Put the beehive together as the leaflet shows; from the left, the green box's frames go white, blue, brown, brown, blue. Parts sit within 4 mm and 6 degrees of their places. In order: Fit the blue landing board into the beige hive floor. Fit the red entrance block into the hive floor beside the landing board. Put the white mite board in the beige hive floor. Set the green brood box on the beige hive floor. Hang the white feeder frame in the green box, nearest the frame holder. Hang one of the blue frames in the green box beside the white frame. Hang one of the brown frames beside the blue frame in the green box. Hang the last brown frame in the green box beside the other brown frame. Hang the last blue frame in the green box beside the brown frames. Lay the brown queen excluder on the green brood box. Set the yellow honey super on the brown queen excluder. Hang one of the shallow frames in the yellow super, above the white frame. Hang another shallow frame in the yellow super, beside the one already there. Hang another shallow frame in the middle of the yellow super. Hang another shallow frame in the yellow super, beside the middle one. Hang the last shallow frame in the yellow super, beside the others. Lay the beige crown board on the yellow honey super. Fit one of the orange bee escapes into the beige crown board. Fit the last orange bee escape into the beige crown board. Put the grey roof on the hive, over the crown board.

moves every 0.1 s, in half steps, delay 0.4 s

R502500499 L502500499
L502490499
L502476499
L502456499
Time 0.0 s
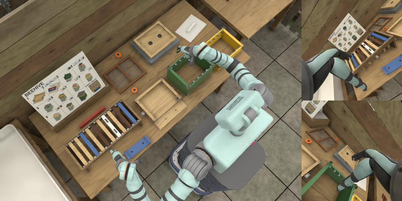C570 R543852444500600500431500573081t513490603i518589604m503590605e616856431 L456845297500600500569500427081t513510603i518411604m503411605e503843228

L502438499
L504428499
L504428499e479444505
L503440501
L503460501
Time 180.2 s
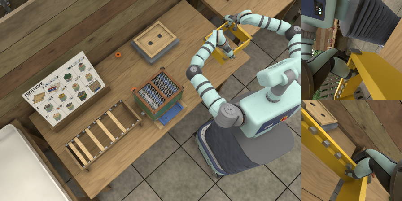C570 R622881522500600501437499578013t513527604i518552606m503552605e706837476 L621882466533590527437500578013t513473604i519448605m504447605e554840413

R514408480500506500500 L506410481498504501500
R512430485 L506434485500504500500
R507456491 L503458490
R502476495 L501476496499502498500
R501488497500502500500 L501488496
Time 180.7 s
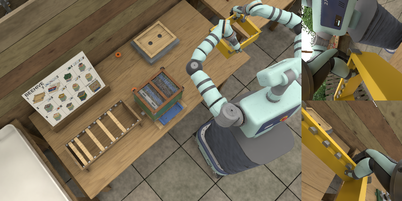C570 R626854517500600500441499581013t513527604i518552606m503552605e710822475 L623854461534591525441500581013t513473604i519448605m504447605e554824414

R501494497
hold
hold
hold
L499500498
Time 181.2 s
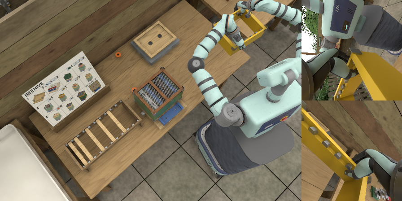C570 R628845516500600500443500582013t513527604i518552606m503552605e710819474 L624845459535591524443501582013t513474604i519448605m504448605e555821414

B500504501
B499512502
B497520503
B496527504
B496535505
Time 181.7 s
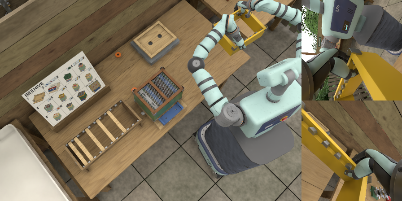C570 R628845516500600500443500582013t513527604i518552606m503552605e710819474 L624845459535591524443501582013t513473604i519448605m504448605e554821413

B495542506
B494548507
B493553509
B493558509
B492562510
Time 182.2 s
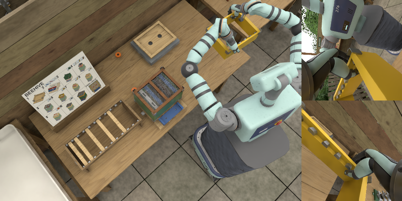C570 R613845507500600500442500581013t513527604i518552606m503552605e694819466 L610845451534591524441500581013t513473604i519448605m504448605e539821402

B491565510
B491567510
B492568510
B492568511
B491567511
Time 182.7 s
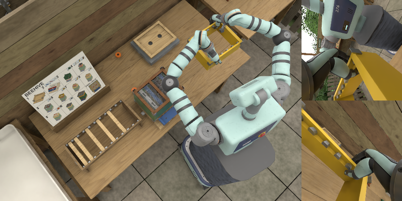C570 R585845490500600500439500579013t513527604i518552606m503552605e669819452 L584845433534591525439501579013t513473604i519448605m504448605e517821384

B491565510
R502496495 B492563510
B493559509
B493555508
B494549508
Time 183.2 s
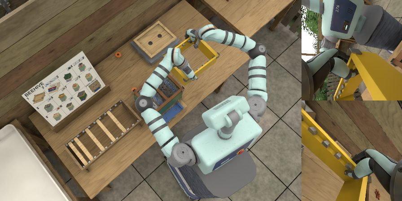C570 R544845463500600500436500577013t513527604i518552606m503552605e627819427 L545845406533591527435501576013t513473604i519448605m504448605e479821352

B494543507
B495537506
B496530504
B498521503
B499513502
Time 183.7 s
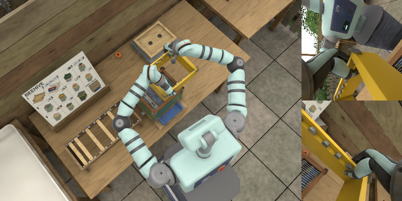C570 R515845441500600500433500574013t513527604i518552606m503552605e601819409 L518845385532591528433501574013t513473604i519448605m504448605e454821330

B499506501
hold
hold
hold
hold
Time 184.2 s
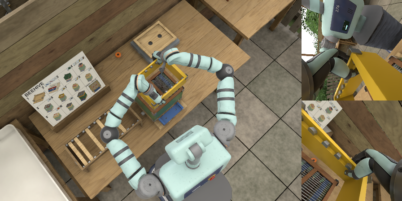C570 R503845432500600500432500574013t513527604i518552606m503552605e591819403 L507845376531591529432501573013t513473604i519448605m504448605e446821321

R499516498 L499518498
R502538499 L500540500
R503562503 L501560504
R501572504 L501570504
R503560501 L500560500
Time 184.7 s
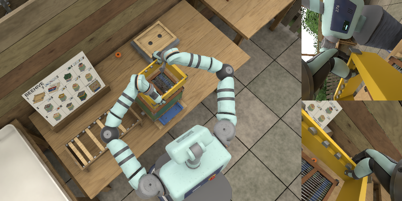C570 R504846433500600500432500573013t513527604i518552606m503552605e592820403 L508846376531591528432500573013t513473604i519448605m504448605e446822321

R501538497 L499540498
R501520497 L501520497
R501508497 L501508496
hold
hold
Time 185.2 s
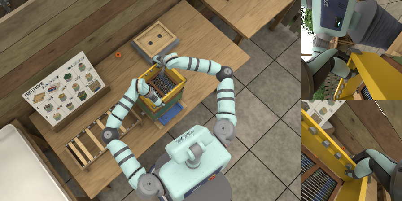C570 R504862434500600500432500574013t513527604i518552606m503552605e593828403 L508862377531591528432501573013t513473604i519448605m504448605e445831322

hold
R501508496501502502500 L501508497501500502500
R501518496 L501520497
R501520497 L501522497
R501520497 L499520498
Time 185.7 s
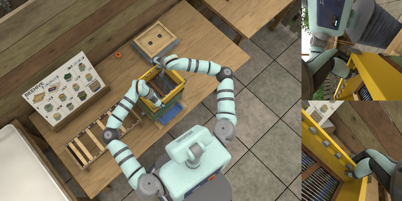C570 R504864434500600500432500573013t513527604i518552606m503552605e593828404 L508864377531591528432500573013t513473604i519448605m504448605e445832322

R501518497 L499518496
R501514496 L501516496
R501508496 L501510497
R501504497
hold
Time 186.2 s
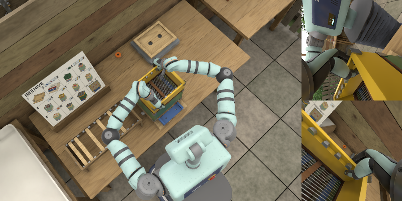C570 R504870434499600500433499574013t513527604i518552606m503552605e594831404 L508870377531591528432500573013t513473604i519448605m504448605e445834321

L499502498
hold
hold
R499502498t500510497i499492498m501496499 Lt501491497i499507498m500503499
Rt499500500i500499500m500499500 Lt501500500i500500501m500501500
Rt500499500i500501500m500501500 Lt500501500i500499500m500499500
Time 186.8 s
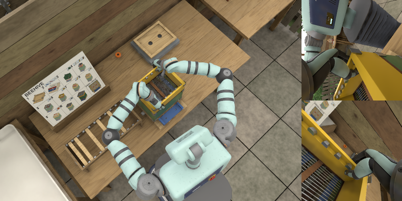C570 R504871434499600500433499574014t513526604i518552606m503553605e594832403 L508871377531591529432500573014t513474604i518448605m504447605e445835321

R501502497t500499500i500502500m500502500 Lt500501500i500498500m500498500
Rt500499500i500502500m500503500 Lt500502500i500498499m500498500
Rt500498500i500503500m500503500 L501502497t500502500i500497500m500497500
Rt500491500i500508500m500508500 Lt500508500i500492500m500492500
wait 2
Li499498500
hold
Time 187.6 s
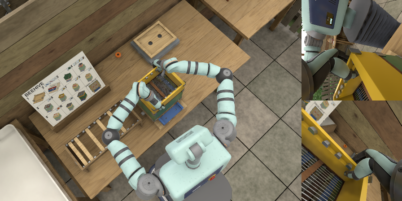C570 R504871434499600500433499574023t512522605i518557606m503557605e594832404 L508872377530591529432500573022t513478604i519443605m504443605e445835321

Ri500500499
R499490498 L501490497t500501501
R501476497 L501472497
R501458497 L499448498
R501436497 L501428497
R501426497 L491420493500498500500
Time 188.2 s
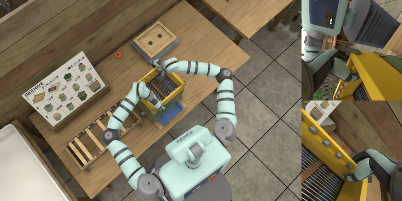C570 R505871434499600500433499574034t512516605i518562606m503563605e594832404 L508872377530591529432500573033t513483604i518438605m504437605e445835321

R501424496 L473420482496490499500
R499434496 L448444467494482500500
R499452498 L424490456492474501500
R499472498 L411522450489468499500
R499490498 L408532449489466498500
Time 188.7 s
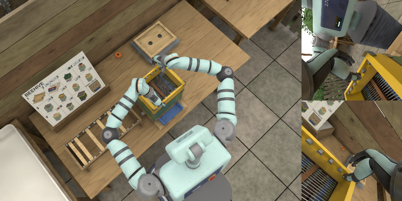C570 R505856434499600500433499574034t512516605i518562605m503563605e593824403 L506854376530591529431500572034t513484605i518438605m504437605e443824320

L410532448489468499500
L410532448489468499500
L411532450487468500500
L411532450487468500500
L411532450489468499500
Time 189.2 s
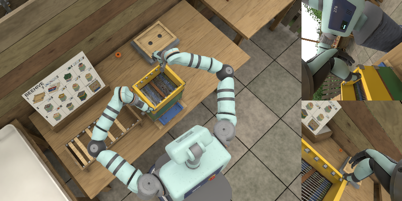C570 R505847434499600500433499574034t512516605i518562605m503563605e592821403 L484854364523593528413506550034t513484605i518438605m504437605e425829299

L411532450490468501500
L411532450488468502500
L411532450487468500500
L411530450490468501500
L409532451490466501500
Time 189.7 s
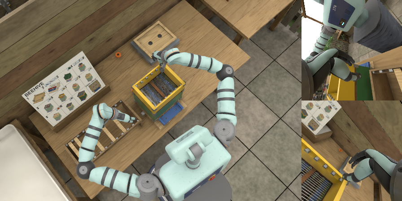C570 R505847434499600500433499574034t512516605i518562605m503563605e592821403 L458863350515596525402510519034t513484605i518438605m504437605e417831274

L411532450489466499500
L411532450487468500500
L412532452488468502500
L412530452490468501500
L409530451490468501500
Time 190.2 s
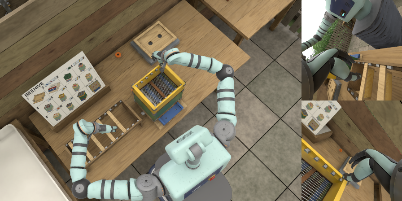C570 R505847434499600500433499574034t512516605i518562605m503563605e592821403 L435871338509598519401511490034t513484605i518438605m504437605e416830258

L409532451490468501500
L412532452490468501500
L417530455488468502500
L430524463490474501500
L453518474494482502500
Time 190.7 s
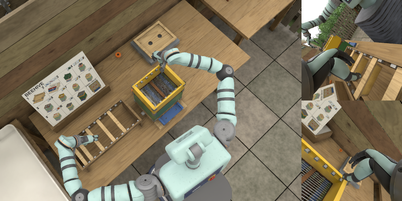C570 R505847434499600500433499574034t512516605i518562605m503563605e592821403 L406881322504599510411508455034t513484605i518438605m504437605e417830247

L474510486496490501500
L487504494498494501500
L497502497
hold
hold
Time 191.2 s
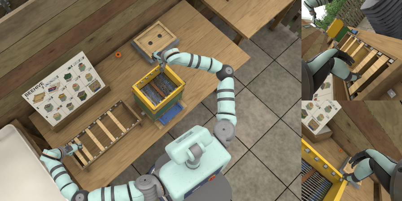C570 R504847434499600500433499574034t512516605i518562605m503563605e592821403 L388888312503600503424504435034t513484605i518438605m504437605e417832248

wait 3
L503498501
R504500499
hold
hold
R502500499
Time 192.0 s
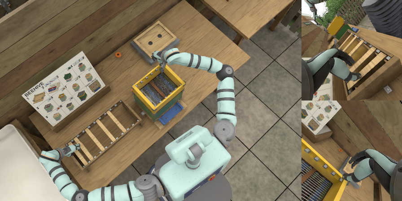C570 R504847434499600500433499574034t512516605i518562605m503563605e592821403 L386888311503600502425503434034t513484605i518438605m504437605e417832248

L504504499t500496500i500502500m500503500
L506518498t500496499i500501500m500501500
L506532498t500490498i500505499m500503499
L504542499t500499500i500501500m500501500
L504546499t500494499i500504500m500503500
L502538499t500502501i500500501m500501501
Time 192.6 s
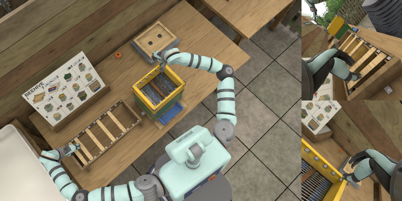C570 R505847434499600500433499574034t512516605i518562605m503563605e592821403 L387889311503600502425503434031t513483605i518439605m504439605e417833247

L501526497t500497500i500502500m500501500
L501514497t499503501i500499500
hold
Lt500503500
hold
